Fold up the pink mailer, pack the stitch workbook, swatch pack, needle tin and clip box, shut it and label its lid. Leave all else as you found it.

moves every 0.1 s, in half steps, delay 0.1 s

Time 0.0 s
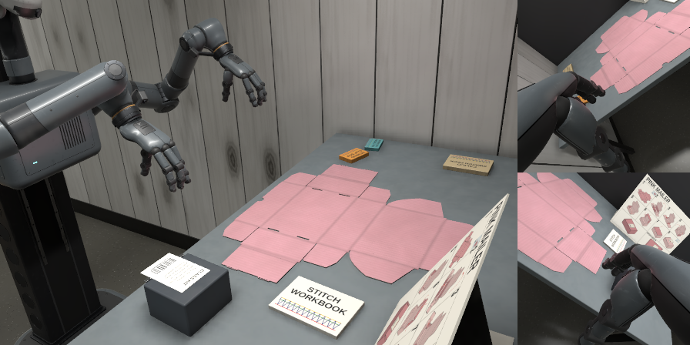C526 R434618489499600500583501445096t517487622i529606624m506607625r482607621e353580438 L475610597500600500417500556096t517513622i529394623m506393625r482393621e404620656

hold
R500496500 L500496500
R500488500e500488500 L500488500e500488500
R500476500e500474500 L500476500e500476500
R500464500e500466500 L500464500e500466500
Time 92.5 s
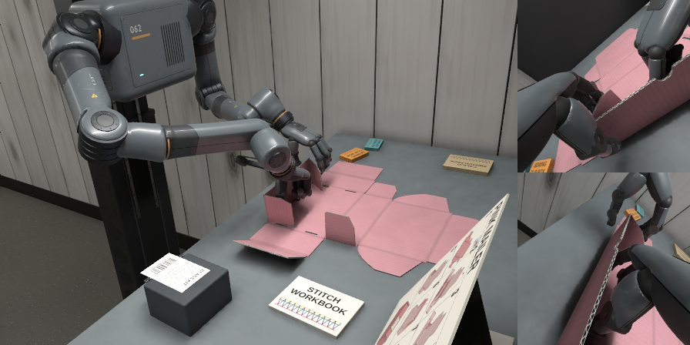C526 R505658514499600499555501584046t517506624i528592624m506544575r487540567e414585468 L521646546518598489418521553047t517484624i527419625m506423624r485422621e448616641

Rt498510500i498484500 L499502492t502478495i499514498m500506499
Rt498511500i498484500 L500502493t503466489i498520496m500510497
Rt498512500i499486500 L500502493t502476492i499515497m500507498
L500500493t502485495i499509498m500504499
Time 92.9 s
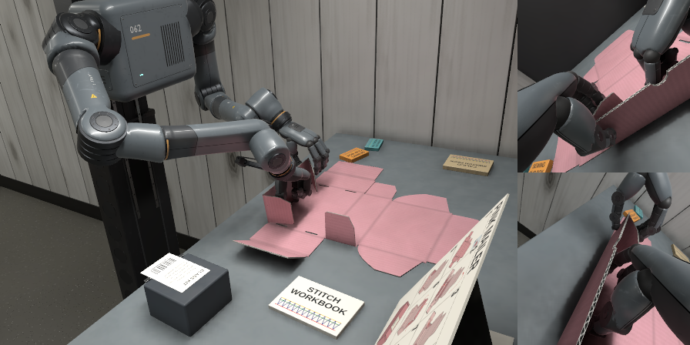C526 R505658514500600500555500584042t517505624i527585625m506544575r487540567e414585468 L519647545518598489418521553014t518463619i525434623m506430622r485427621e447616640

Rt498513500 L503498492t501493499i499507499m500506500r500502500
Rt499514500i499488500 L504496491t502490497i499507499m500507500r501507500
Rt499515499i499488499 L502498490t503485494i499509497m500507499
Rt499516499 L502498490t504481491i499509497m500505499
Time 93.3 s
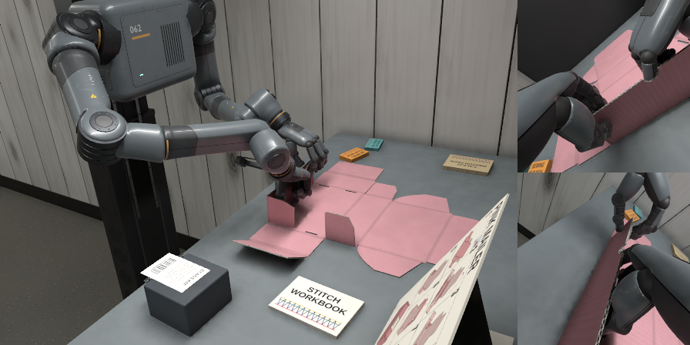C526 R506658514500600500555500584042t517505624i527583625m506544575r487540567e414585468 L519646544518598489418521553005t516460620i525440622m506437622r485431621e447616639

Rt499517499 Lt504480490i499510496
Rt499518499 Lt505479490i499513496m500506499r501506500
L501498491t504482492i499513496
Rt499518499i499491500 Lt504484494i499512497m500505500r500506500
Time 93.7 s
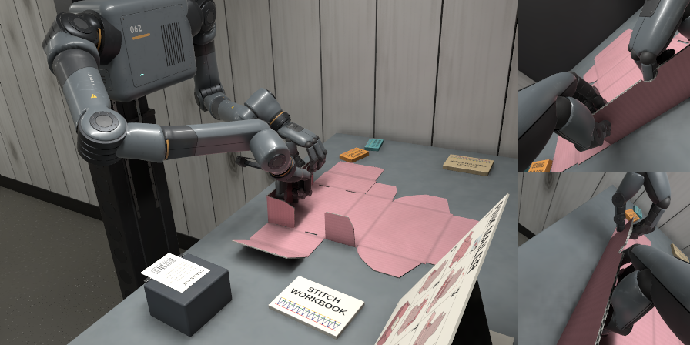C526 R506658514499600500555500583038t516507623i527581625m506544575r487540567e414585468 L519646544518598489418521553001t516458619i525440623m506441622r486437621e447616639

Lt504487496i499509498m500503500r500504500
Rt500517499i499492500 L501500491t503493499i500505499m500501500
Lt503497500i500503499
Rt501515500 Lt503500500i500501499m500499500
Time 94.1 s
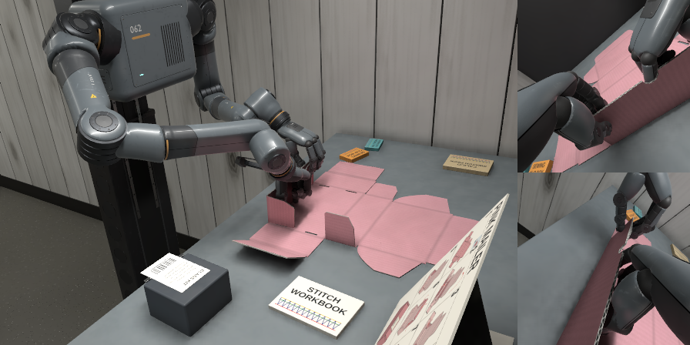C526 R506658514500600500555500584034t515511623i527581625m506544575r487540567e414585468 L519646544518598489418521553003t516460621i525440624m506441623r486442621e447616639

Ri499493500 L501502491t503502501i500499500
Rt502513500 Lt502503501i500498500m500498500
Lt500502501i500500501m500499501r500501500
Rt502511500i499494500 Lt499502500i500500501
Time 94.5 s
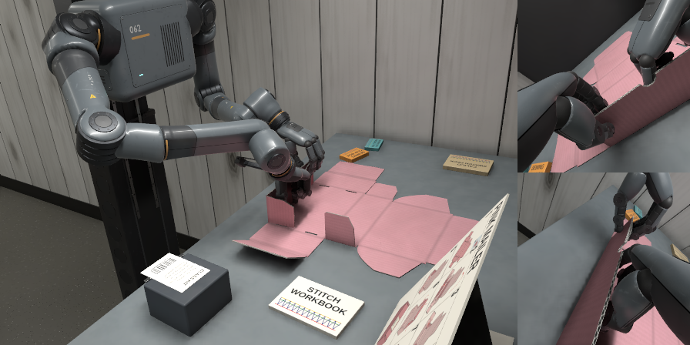C526 R505658514500600500555500584032t515513624i527581625m506544575r487540567e414585468 L518646543518598489418521553008t518464623i525438624m506440623r486442621e447617639

Rt502510500 L506504499t499502500
Rt503509500i500495500
Lt499501501
Rt503508500 Li500500499
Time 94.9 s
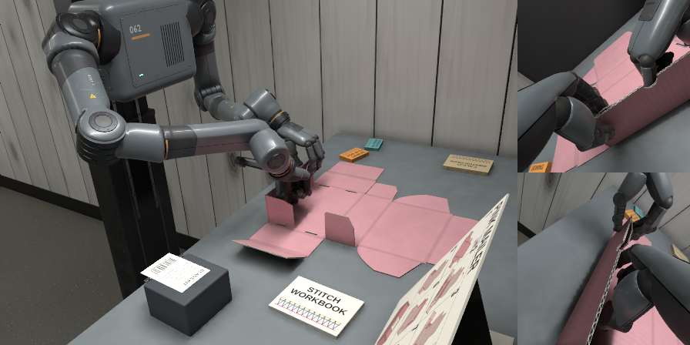C526 R505658514500600500554500584032t516513624i527581625m506544575r487540567e414585468 L518646543518598489418521553011t517466623i525438625m506440624r487443621e447617639

Rt503507500i500496500
Rt503506500 L507506497t500499500r500501500
L508506496
Rt504505500i500497500 Li500500501
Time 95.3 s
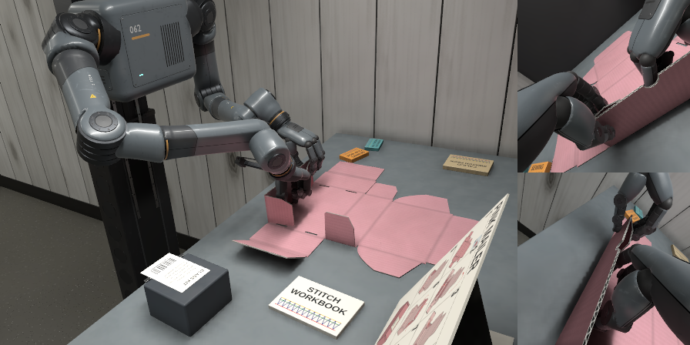C526 R505658514500600500554500584032t516513624i527581625m506544575r487540567e414585468 L519646543518598489418521553012t516467624i525437624m506440624r487444621e448617639

L505504496
Rt504504500
Ri500498500
Rt504503500i500499500 L505504496
Lt500499500
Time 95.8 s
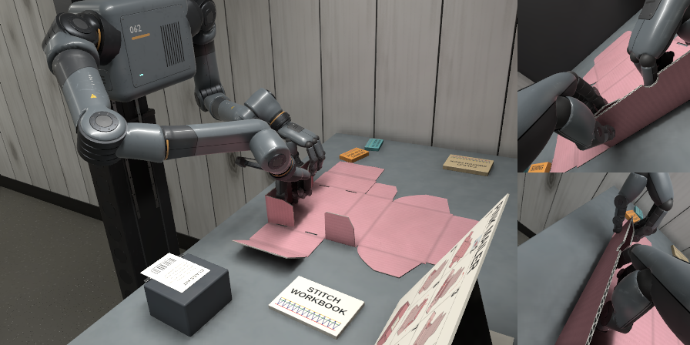C526 R506658514500600500554500584033t516512624i527580625m506544575r487540567e414585468 L519646543518598489418521553012t516467624i525436625m506440624r487444621e448617639

Rt504503500 Lt500501500i500499500m500499500r500499500
Rt504502500i500501500 Lt500502500i500498500m500498500r500498500
Lt500502500i500498500
Rt504501500 Lm500499500r500498500
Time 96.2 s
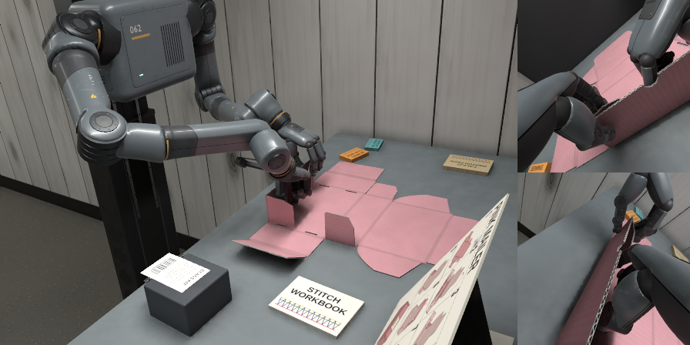C526 R506658514500600500554500584033t516512623i527580625m506544575r487540567e414585468 L519646543518598489418521553016t516469624i525434625m506438624r486442621e448617639

Ri500502500 Lt500503500i500497500m500498500r500497500
L507504497t500504500i500496500m500497500r500497500
Rt505500501 Lm500498500
Ri500503500 L508502496500500500500t500504499i500496499m500496500r499492500
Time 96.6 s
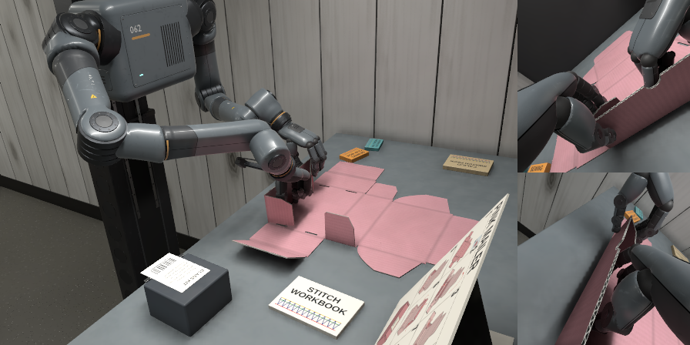C526 R506658514500600500554500584034t516512623i527581624m506544575r487540567e414585468 L520646543518598489418521553023t516473624i526430625m506436624r486439621e448617638

L507498497498500496500t501502500i500498499r499492500
Rt504499502i500503501 L504490498492500490500t501503500i500498499m500496501r499492500
Rt504499502 L500482500489500485500
Rt504498501i500503501 L500468500490500483500
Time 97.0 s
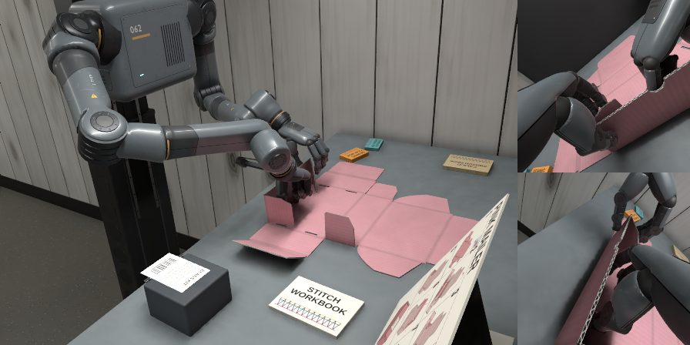C526 R506658514500600499554500584033t517512624i527581625m506544575r487540567e414585468 L520644543525596484420529552030t517477624i526428624m506432625r485431621e445616640

L503456500490502486500i500501500m500499500
R491530496t504497500i500504500 L510454502496506492500t500499500
R491522496t504496500 L523458506503510500500i500503501
R491506499t504495501i501504500 L538472512505520506500t500498500
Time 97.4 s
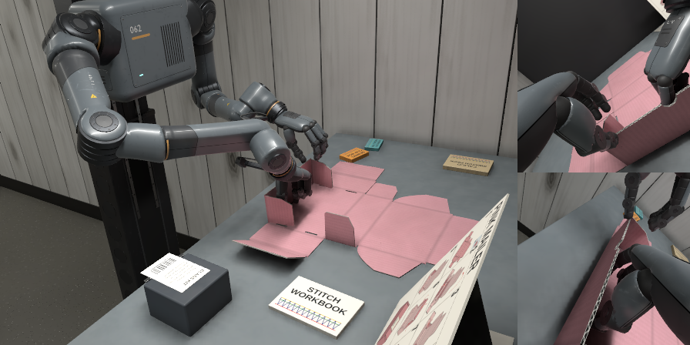C526 R506658513500600500554500584033t517513624i527582625m506544575r487540567e414585468 L521635543531593480424537553031t517477624i526429624m506431625r485430621e444615643

R493490500t504493501i501505500 L551486518509528509500t500499500i500502500
R500478497t502494500 L556490522510532510500
R506472499t498496499 L559492524510534510500
R508484499t496499499 L559494524509534511500
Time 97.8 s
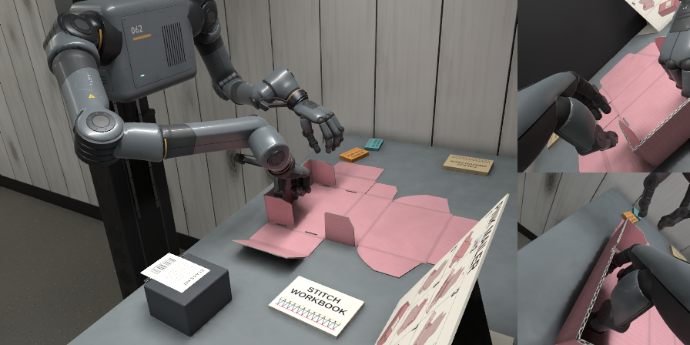C526 R505654513500600501554500584043t521506624i527587625m506544575r487540567e413584467 L533632548519596481437527573028t517476624i526431625m506431625r485430621e468608653

R511496495t496497500i500502500 L557496523509532511500e595430542
R515500493t498498500 L549496520509528509500
R513500495t499497500i500503500 L540496516505522506500
R512500494t500497500i501503500 L522498511502514504500
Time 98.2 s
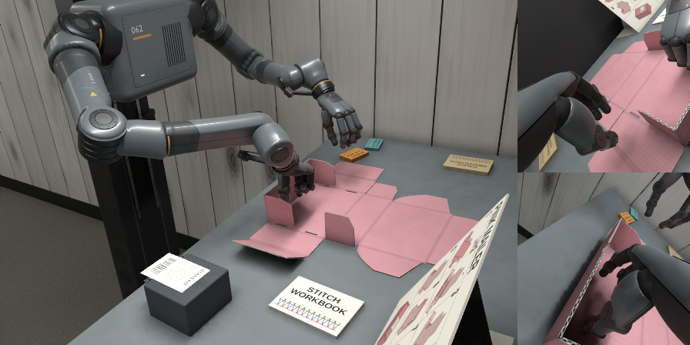C526 R508653512500600501554500584046t517503624i527589625m506544575r487540567e415583468 L544631552510598484453518586029t517476624i526431625m506431625r485430621e485594659

R512498494t500496500i501504500 L510498507500506503500
R513498495t500496500i501504500
R512500496t500497500
R512502496t500496500i500504500
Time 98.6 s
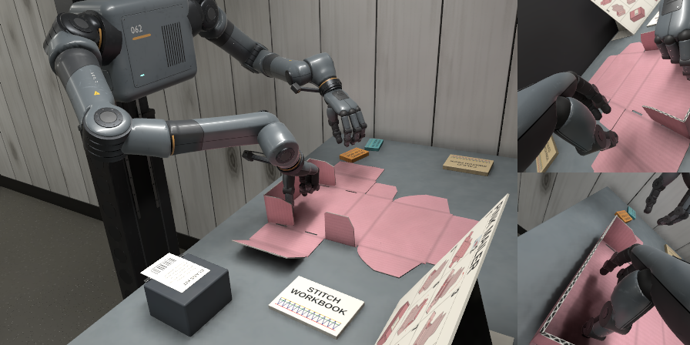C526 R511653511500600501554499584053t517499624i528594625m506544575r487540567e417583469 L545630553508598484455518588029t517476624i526431625m506431625r485430621e487592660

R512502494
R512500494t500495500i500505500
R513500495
R513500495t500495499i500505500
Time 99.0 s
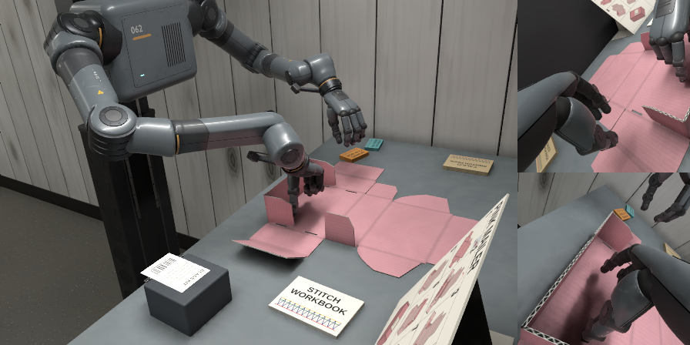C526 R513653510500600501554500584060t517494624i528598625m506544575r487540567e419583469 L545631553508598484455518588029t517476624i526431625m506431625r485430621e487592660

R513500495
R512502496t500496499i500504499
R511504495i500501500
R509512494t500497499i500503499
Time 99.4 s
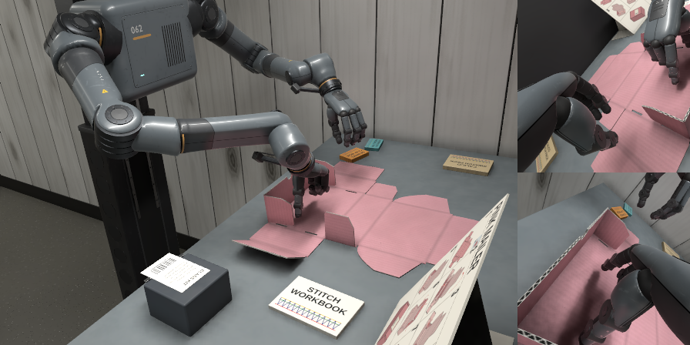C526 R517653509500600501554499584068t516489622i529603624m506544575r487540567e422583471 L545631553508598484455518588029t517476624i526431625m506431625r485430621e486592660

R508518496
R503520500
R502516501
R500510500
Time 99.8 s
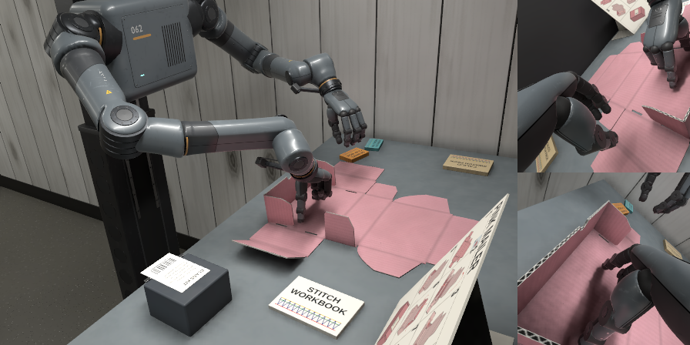C526 R518657508500600501554500584070t516487622i529605624m506544575r487540567e423584473 L545631553508598484455518588029t517476624i526431625m506431625r485430621e486592660

hold
hold
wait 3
L497498500
L496498502
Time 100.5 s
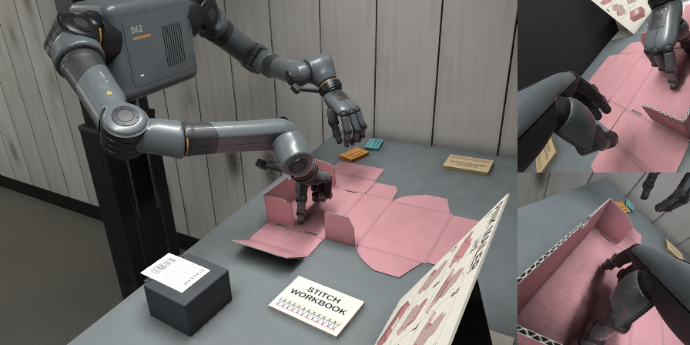C526 R518658508500600501554500584070t516487622i529605624m506544575r487540567e423584473 L545631553508598484455518588029t517476624i526431625m506431625r485430621e486592660

hold
hold
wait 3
R500504500
R500510500
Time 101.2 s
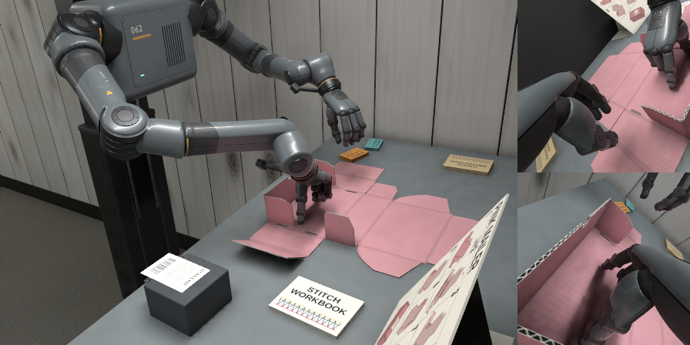C526 R518658508500600501554500584070t516487622i529605624m506544575r487540567e424584473 L545630553508598484455518588029t517476624i526431625m506431625r485430621e486592660

R500514500
R498514499
R498520499 L500500500
R498524499
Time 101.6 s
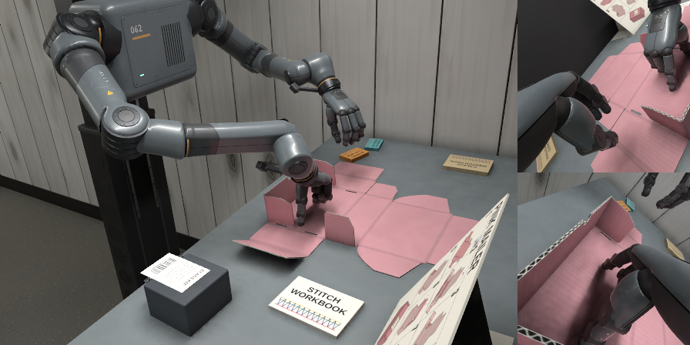C526 R518659508500600501554499584072t516486621i529605624m506544575r487540567e424585474 L544630554508598484455518588029t517476624i526431625m506431625r485430621e486592660

R497530498t501502501
R497532498
R497534498i500502499
Rt501504501
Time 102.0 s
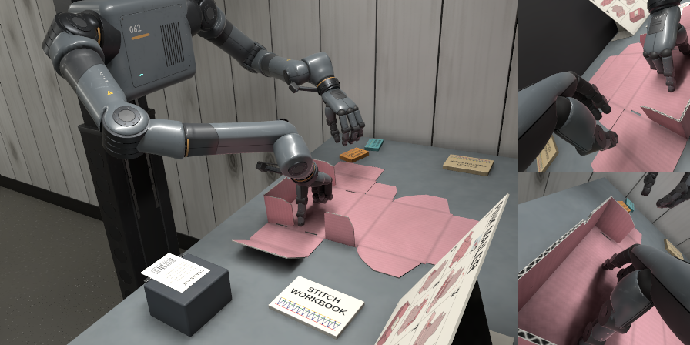C526 R518659509501600501554499584073t517485621i529604624m506544575r487540567e424585475 L544630554508598484455518588029t517476624i526431625m506431625r485430621e486592660

hold
R496534495t501505502
Rt501506502i500504499
R495538497t501507502
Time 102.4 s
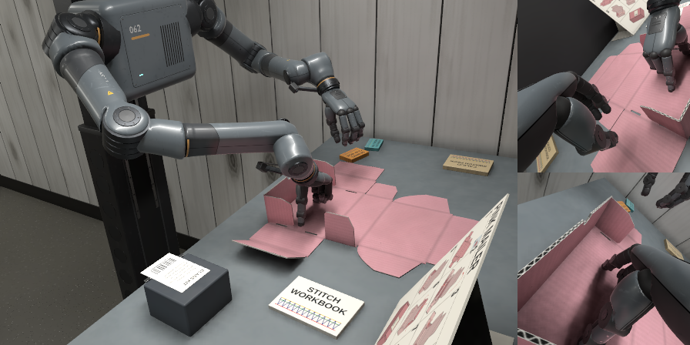C526 R518659509501600501554499584073t517484621i529604624m506544575r487540567e425585475 L544630554508598484455518588029t517476624i526431625m506431625r485430621e486592660

Rt501507502
Lt500503500i501496501m500502499r500501499
Rt501507502i500503499 Lt499512502i501485503m500514490r501507497
Rt501508502i500502499 Lt500525501i503473502m500524472r502525479
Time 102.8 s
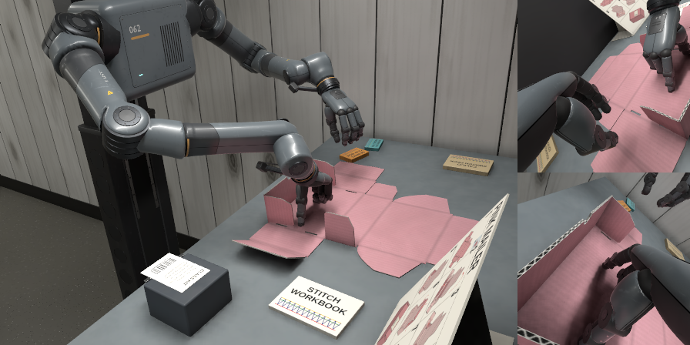C526 R518659508500600500554499584073t517485621i529606624m506544575r487540567e425585475 L544630554508598484455518588032t517479624i526426626m506435622r486432620e486592660

Lt500532498i503471498m500522460r502528462
Rt501508502 Lt501526496i502479496m500511463r501519455
Ri500501500 Lm500501479r500507469
Lm500500491r500501484
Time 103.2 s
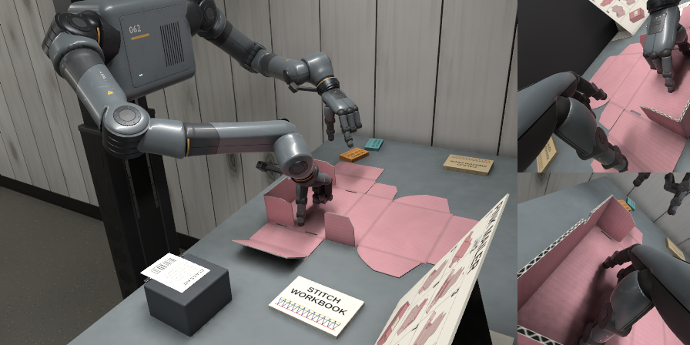C526 R518659508500600500554500584072t517486621i529607623m506544575r487540567e425585475 L544630554508598484455518588068t517511622i529398625m506456578r487460574e486592660

Rt500506501i500499500 Lm500500497r500500493
Lm500501498
Ri500499500
Rt500506501
